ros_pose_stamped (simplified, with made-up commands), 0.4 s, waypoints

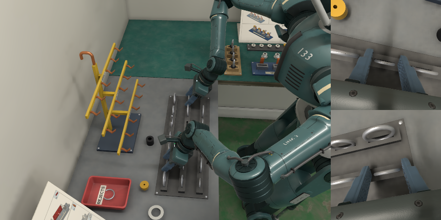R 433 -180 34, 50 -4 -86, -8 -100 0, 51. L 516 144 32, 50 -4 -87, -7 -100 1, 42. Base. Camera 459 794 969, 5 -70 -72, -100 -4 -4
right_pose: {position: {x: 0.4328, y: -0.1799, z: 0.0336}, orientation: {x: 0.965, y: -0.037, z: 0.260, w: 0.008}}
right_gripper: {position: 0.0506}
left_pose: {position: {x: 0.5162, y: 0.1441, z: 0.0316}, orientation: {x: 0.965, y: -0.031, z: 0.259, w: 0.013}}
left_gripper: {position: 0.0424}
base: {forward: 0.0000, left: 0.0000, turn_left: 0.000}

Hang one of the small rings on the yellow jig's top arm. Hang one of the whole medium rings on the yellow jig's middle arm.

right_pose: {position: {x: 0.4336, y: -0.1803, z: 0.0330}, orientation: {x: 0.965, y: -0.041, z: 0.260, w: 0.010}}
right_gripper: {position: 0.0356}
left_pose: {position: {x: 0.5172, y: 0.1442, z: 0.0296}, orientation: {x: 0.965, y: -0.031, z: 0.260, w: 0.012}}
left_gripper: {position: 0.0274}
base: {forward: -0.0001, left: 0.0001, turn_left: 0.000}
